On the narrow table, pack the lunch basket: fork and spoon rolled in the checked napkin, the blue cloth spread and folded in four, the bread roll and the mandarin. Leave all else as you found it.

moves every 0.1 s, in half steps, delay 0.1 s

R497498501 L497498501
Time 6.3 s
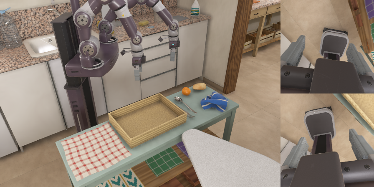C534 R492673556501600500486500401094e455555555 L551680631501600500486500401094e500576638

R498504499 L497504501
R498518499e503520499 L498518499e503520499
R497534501e502536501 L498534499e500536500
R497542501e502542501 L498542499e500544500
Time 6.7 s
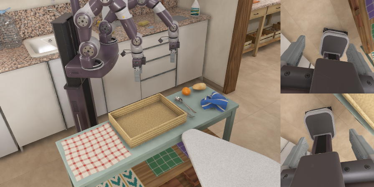C534 R492676556501600500486500401094e455557555 L551683631501600500486500401094e500577638

R498540499e500542500 L500538500e500540500
R498530499e494536499 L499528502e497534501
R497512501 L497512501
hold
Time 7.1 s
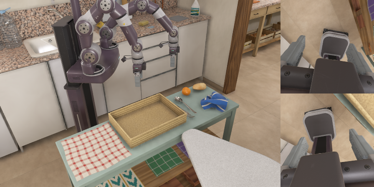C534 R492684556501600500486500401094e454566555 L551691631501600500486500401094e500587638

hold
hold
hold
hold
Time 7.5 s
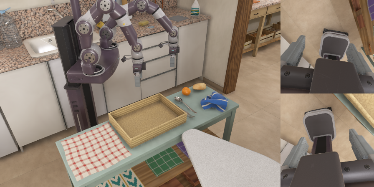C534 R492684556501600500486500401094e455566555 L551691631501600500486500401094e500587638

B500497495
B499493486
R497500496 B498487476
B498481465
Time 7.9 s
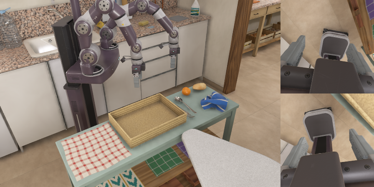C534 R489683551500600500482500402094e452566550 L552691623501600499482500402094e501587632

B497476455
B496472447
B496468440
B495465434
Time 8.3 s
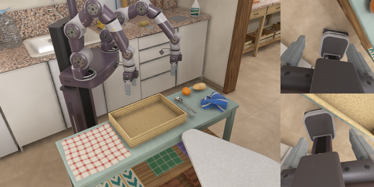C534 R478684531500600500469500405094e444566538 L550691594501600500469500405094e501587614

B494463429
B494461425
B494459423
B493459422
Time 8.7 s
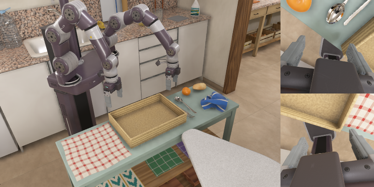C534 R452684499500600500446500416094e417566514 L537691542500600500446500416094e493587571

B493460423
B494461426
B495463430
B495466435
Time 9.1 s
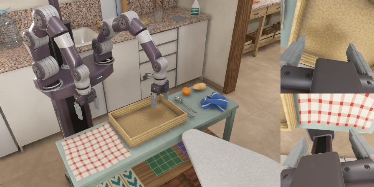C534 R424684479501600500430500428094e398566502 L517691504501600500430500428094e482587545

B495469442
B496473449
B497478458
B498483467
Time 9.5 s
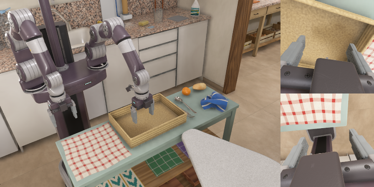C534 R399684467501600500419500442094e375566494 L494691476501600500419500441094e466587520

B499488477
B499494488
hold
hold
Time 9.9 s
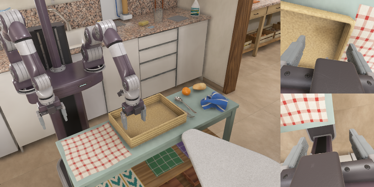C534 R390684464501600500415500447094e366566492 L486691467501600500416500446094e459587511

hold
hold
hold
L511498514500500500460
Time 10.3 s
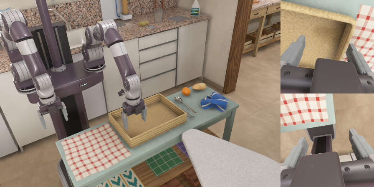C534 R390684464500600499416500446094e366566492 L486691468500600499416500446094e459587512

L529498531500500500460
L550498551500500500460
L571496568500500500470
L581496578
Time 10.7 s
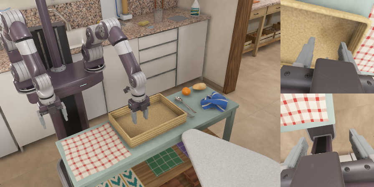C534 R390684464500600500416500446094e366566492 L495691476500600499416500446040e462586515

L584498582500502500500
L586498583
L587498584
L587502584
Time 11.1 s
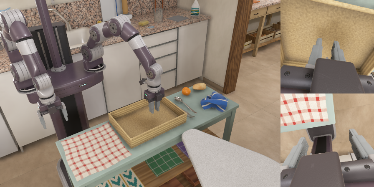C534 R390684465500600500416500446094e366566492 L514690494499600499415499447024e473586525

L587504584
L587506584
L585506584
R496500500500496500500 L582508581502500496500
